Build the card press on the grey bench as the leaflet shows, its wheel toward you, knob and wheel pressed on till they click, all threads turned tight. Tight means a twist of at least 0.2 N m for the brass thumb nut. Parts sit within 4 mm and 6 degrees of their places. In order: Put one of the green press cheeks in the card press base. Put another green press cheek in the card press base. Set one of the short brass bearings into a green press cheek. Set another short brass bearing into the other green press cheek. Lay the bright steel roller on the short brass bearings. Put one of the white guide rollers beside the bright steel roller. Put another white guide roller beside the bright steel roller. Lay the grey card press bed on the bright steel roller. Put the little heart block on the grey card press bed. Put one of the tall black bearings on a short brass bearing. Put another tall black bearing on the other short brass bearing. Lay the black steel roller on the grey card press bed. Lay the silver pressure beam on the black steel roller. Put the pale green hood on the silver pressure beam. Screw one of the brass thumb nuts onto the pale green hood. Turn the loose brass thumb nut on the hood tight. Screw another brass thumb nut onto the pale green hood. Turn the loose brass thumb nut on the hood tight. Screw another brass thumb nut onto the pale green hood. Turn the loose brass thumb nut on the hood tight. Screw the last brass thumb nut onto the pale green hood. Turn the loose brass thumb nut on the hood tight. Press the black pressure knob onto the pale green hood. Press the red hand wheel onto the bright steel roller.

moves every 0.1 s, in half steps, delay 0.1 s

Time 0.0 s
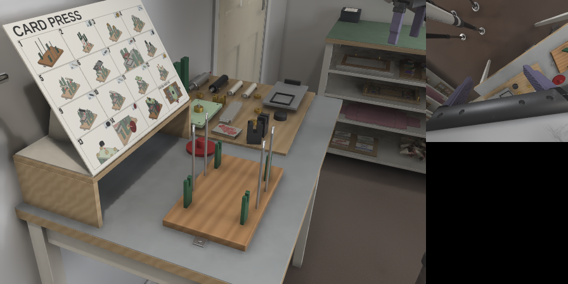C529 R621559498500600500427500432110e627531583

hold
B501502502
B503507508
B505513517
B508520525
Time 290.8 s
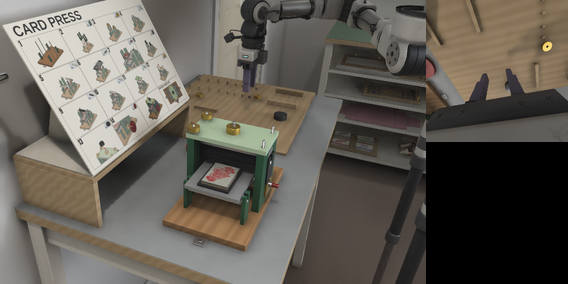C529 R533613545500600500537500593039e615556584

R521520562500482500500
R521520562500482500500
R522520560500480500500
R523518563502480501500e537520502
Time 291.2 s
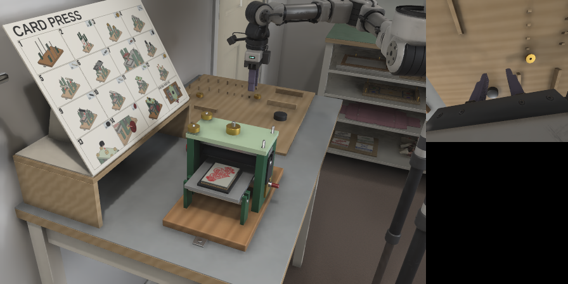C529 R537617558500600499524501597039e624559586

R523518563502482501500
R521520562500482500500
R522520560501482498500
R522520560501480498500
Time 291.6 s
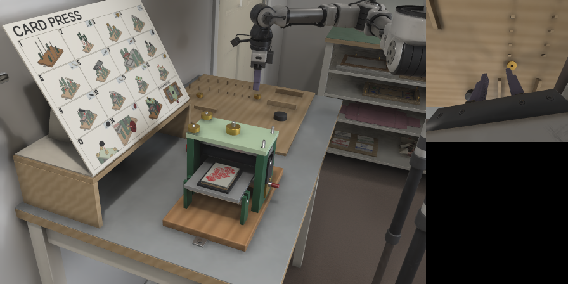C529 R542621571500600500511500599039e632562586

R517516548500484500500
R509508524
hold
hold
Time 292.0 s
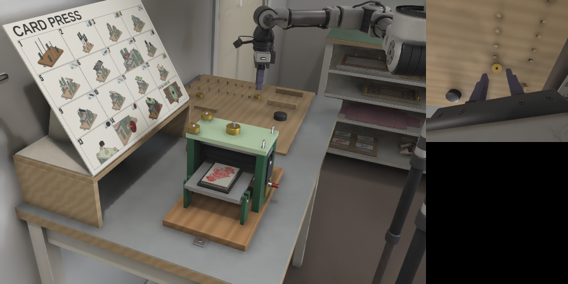C529 R544623577500600499504500600039e635563586

hold
hold
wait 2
R499524502
R497548501
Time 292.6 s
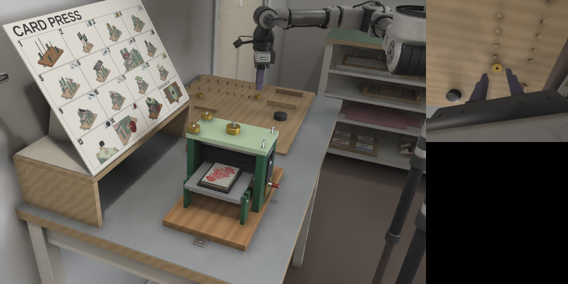C529 R544625577500600500504500600039e635564586

R497554501
R498540499
R500522500
R500508500
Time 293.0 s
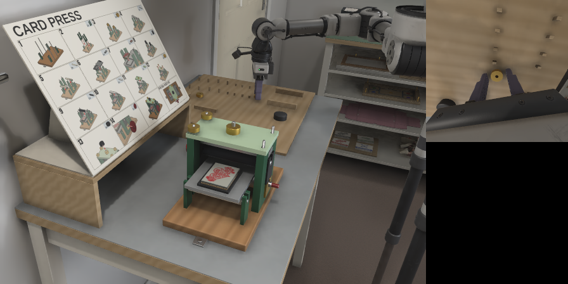C529 R544633577501600500504500600039e634568586

hold
R500500500500500500473
hold
hold
hold
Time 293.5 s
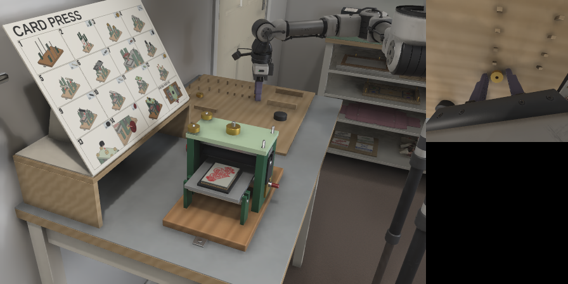C529 R544633577500600500504500600028e634568586

hold
hold
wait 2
R500480500
R499456496
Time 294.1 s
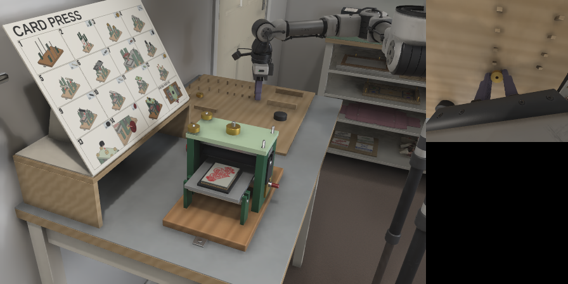C529 R544633577501600500504500600025e634568586

R495436477500490500500
R490430456500478500500
R485446440500468500500
R482468430500464500500
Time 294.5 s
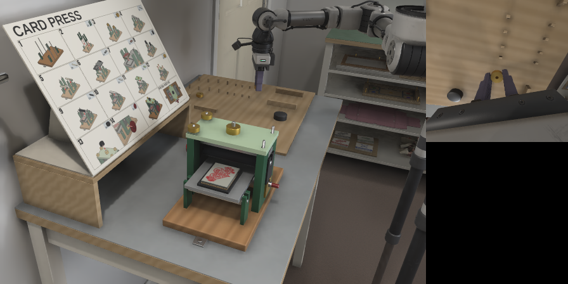C529 R542620571500600500494500600025e632561586

R480480428500462500500
R479482425498462499500e456500500
R481482426498462499500
R481482426500462500500
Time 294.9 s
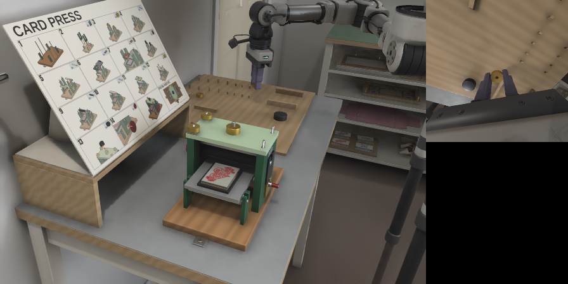C529 R538615556500600500467500594025e623560586

R481482426500460500500
R481482426500460500500
R481482426500462500500
R481482426500462500500
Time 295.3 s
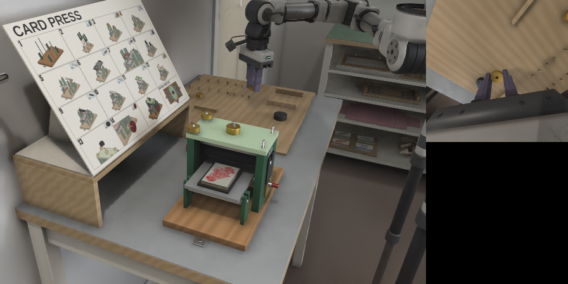C529 R534612540500600500441500581025e613557584

R481482426498462499500
R484482425498462499500
R485482425500462500500
R487482426500462500500
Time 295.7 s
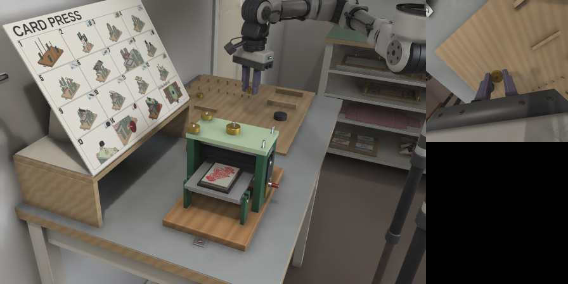C529 R531608524501600500421500562025e600555581

R487482426500462500500
R487482426500462500500
R488482424500462500500e440498471
R490480425498462499500
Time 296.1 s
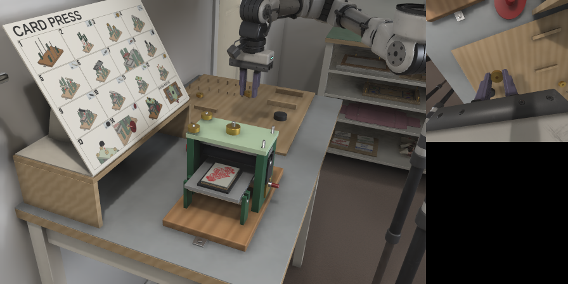C529 R528604509500600501407500538025e587553575

R492480425498462499500
R492480425500462500500
R494482424500462500500
R494482424500462500500
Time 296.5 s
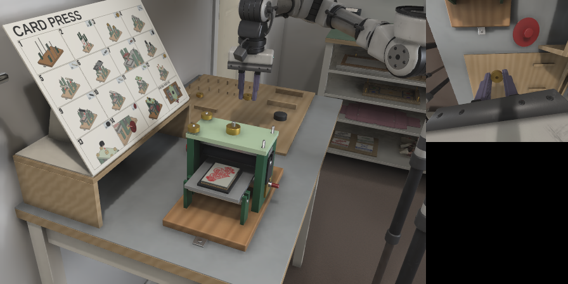C529 R527600493501600501401501510025e575551567

R496482425498462499500
R497482423498462499500
R499482423500462500500
R501482424500462500500
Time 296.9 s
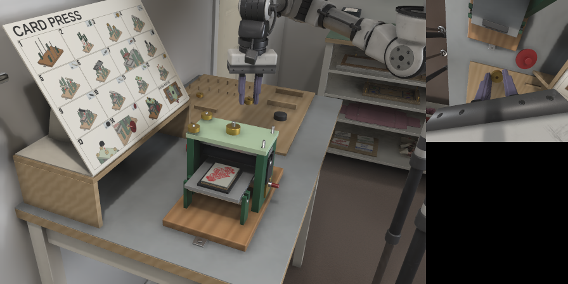C529 R526596477501600500402501483025e564549557

R501482424499462502500
R501482424499462502500
R501480422498462499500
R503480423498462499500
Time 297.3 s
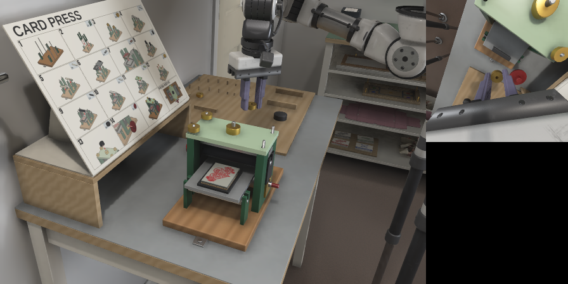C529 R527593461500600501410500456025e554547544

R505482424500462500500
R505482424500462500500
R505482424500462500500
R503482423500462500500
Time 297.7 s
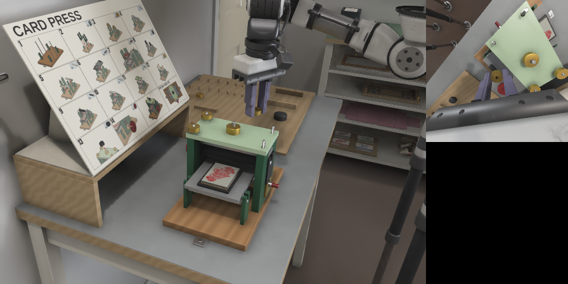C529 R528589445501600500426501433025e547545530

R503482423500462500500
R503482423498460499500e482484430
R505482424497462501500e491468434
R504484427499464502500
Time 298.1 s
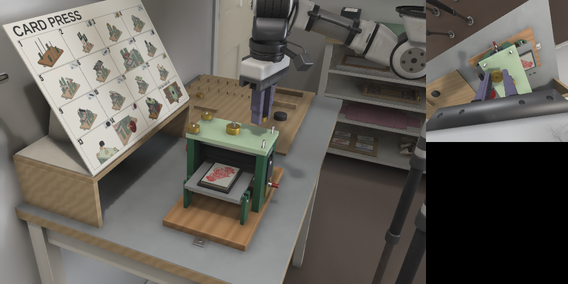C529 R529585429501600500448501415025e543541515

R502506450499474502500
R500528475500486500500
R499526491
hold
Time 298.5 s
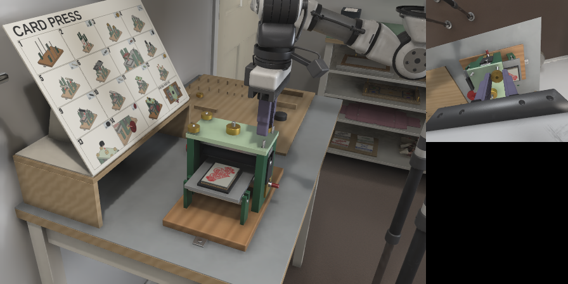C529 R529587420500600501462501407025e542542508

hold
hold
hold
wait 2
R502506501498500499500
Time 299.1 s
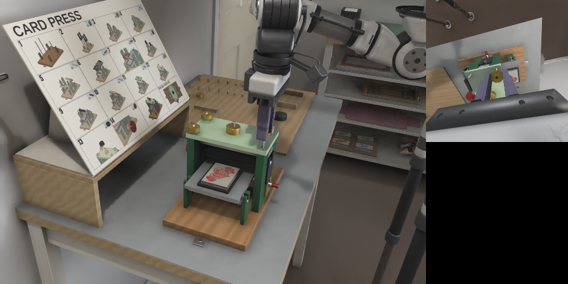C529 R529588419500600501462501408025e542542508

R501512503
R499516502
R500514500
R500508500
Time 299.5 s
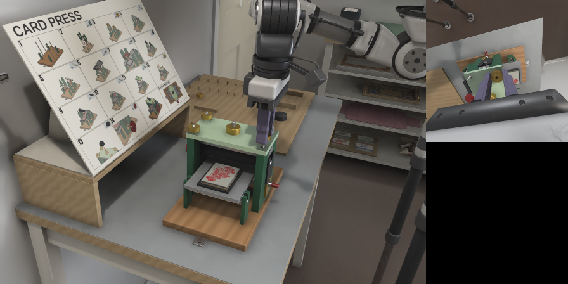C529 R529591419501600500462500408025e541544509

hold
R500500500
hold
R500502500
R500508500
R500514500
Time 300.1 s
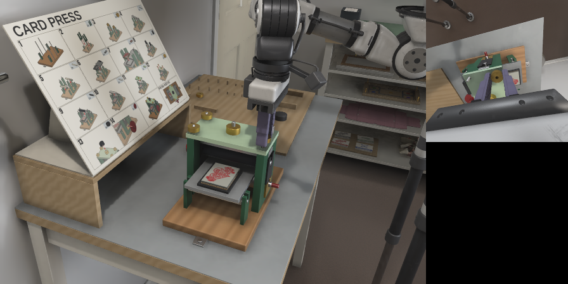C529 R529591419501600500462500408025e541545509

R500512500
hold
hold
R500502500501546498500
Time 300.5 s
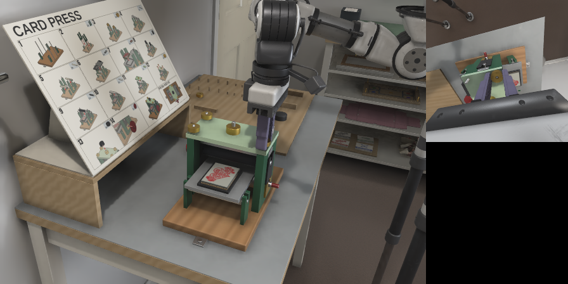C529 R529593419500600500462500408024e541545509

R500502500501594498500
R500502500500616500500
R499502502500616500500
R499502502500614500500
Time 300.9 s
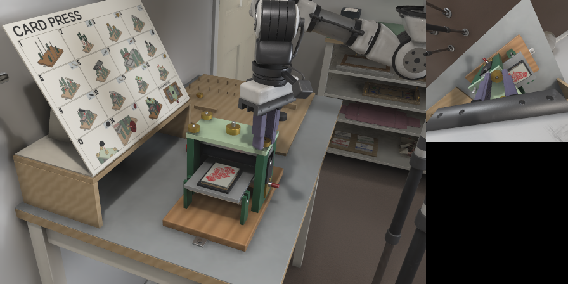C529 R529593419501600499414500448024e543540510

R500502500503616499500
R500502500503616499500
R500502500500616500500e502494501
R500502500500616500500e499502502
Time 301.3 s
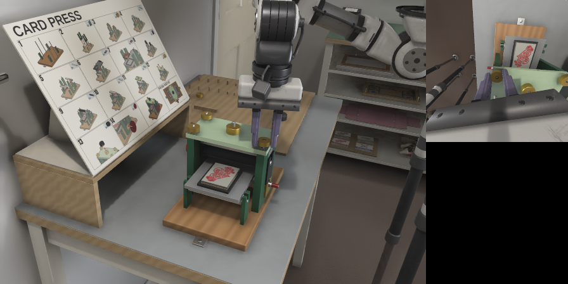C529 R529593419501600500404501529024e544536510

R500502500500616500500e500500500
R500502500500616500500e498506499
R500502500501614498500
R500502500501614498500e498504499
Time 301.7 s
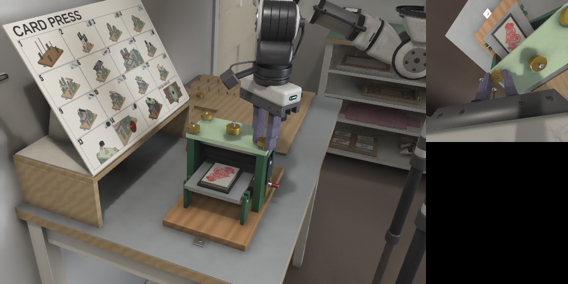C529 R529593419501600499457501590024e544536510

R500502500500616500500e497506501
R499502502500616500500
R499502502503616499500e501496498
R499502502503616499500e498504499
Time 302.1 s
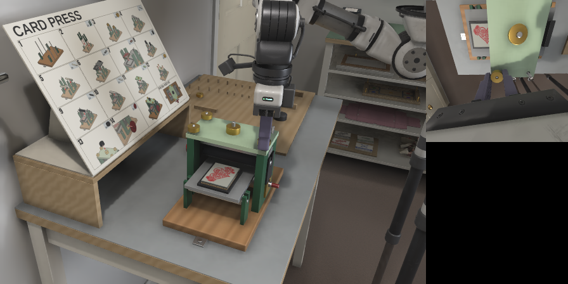C529 R529593419501600499538501593024e544535510

R500502500501616498500
R500502500500616500500
R499502502502608501511
R499502502503570499500
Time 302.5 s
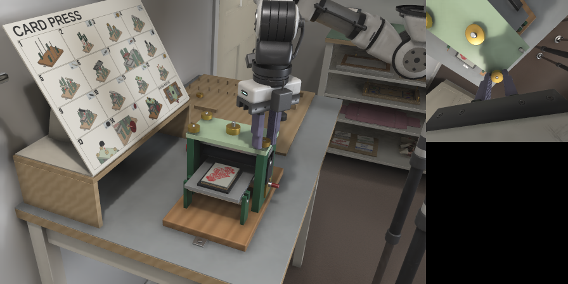C529 R529593419500600499594500534024e546531510

R499502502501530498500
hold
hold
hold
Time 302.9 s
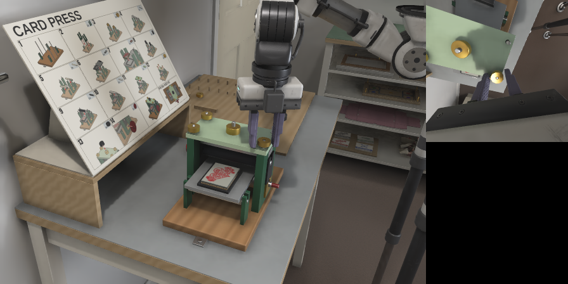C529 R529593420501600500599499512035e546530510

hold
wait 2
R500500500500454500500e493520502
R500498500499406502500
R500500500499386502500
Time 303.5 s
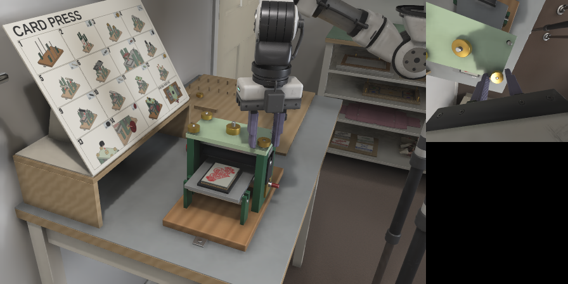C529 R529593420501600500594499534035e545534510

R500500500500386500500
R501500498500384500500
R500500500500384500500
R500500500499384502500
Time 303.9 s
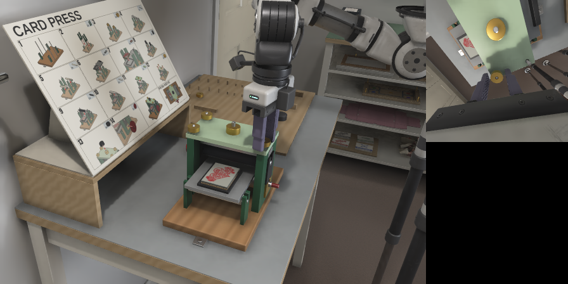C529 R529593419501600500538500592035e543540510

R500500500500384500500e490532499
R500500500500384500500
R500500500500384500500
R500498500499384502500
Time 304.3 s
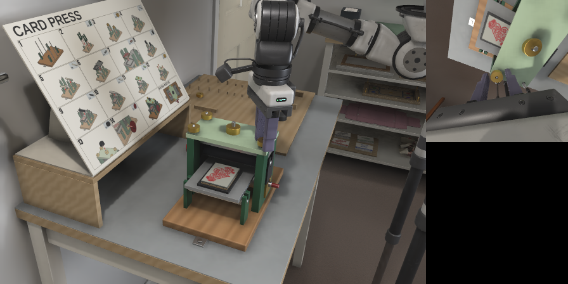C529 R529593419501600500457500590035e541545509

R500500500498384499500
R500500500500384500500
R500500500500384500500
R500500500500384500500e501498503
